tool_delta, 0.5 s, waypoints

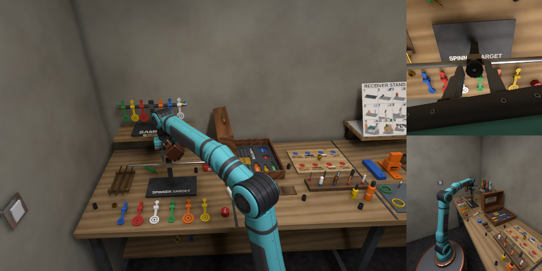R -204 744 1023, -1 100 0, 98 1 19, 37. Base. Camera 939, -2 52 86, 100 4 0

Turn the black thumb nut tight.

R500500500499500501463 B500500500
